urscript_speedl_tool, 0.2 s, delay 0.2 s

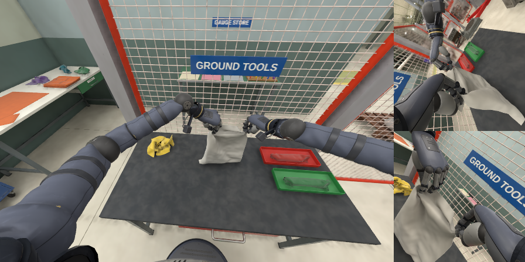R 241 453 452, -12 95 30, -36 -32 88, 0, tips 13 46 122, 18 56 125, 4 54 125, -13 50 122, -28 51 109. L 75 453 461, 11 94 32, -99 8 10, 0, tips 16 -50 120, 29 -52 125, 5 -56 127, -12 -48 122, -27 -50 109. Base. Head 5 45. Camera 1607, 0 71 71, 100 0 0

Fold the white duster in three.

speedl(in_tool([0.049, -0.117, 0.053, 0.13, -0.01, -0.07]), a=5) # right
rq_move(255) # right
set_thumb([0.000, 0.000, 0.000]) # right
set_index([0.000, 0.000, 0.000]) # right
set_middle([0.000, 0.000, 0.000]) # right
set_ring([0.000, 0.000, 0.000]) # right
set_little([0.000, 0.000, 0.000]) # right
speedl(in_tool([0.129, 0.003, 0.051, -0.01, 0.15, 0.03]), a=5) # left
rq_move(255) # left
set_thumb([0.000, 0.000, 0.000]) # left
set_index([0.000, 0.000, 0.000]) # left
set_middle([0.000, 0.000, 0.000]) # left
set_ring([0.000, 0.000, 0.000]) # left
set_little([0.000, 0.000, 0.000]) # left
set_base([0.000, 0.000, 0.00])
set_head([0.00, 0.00])
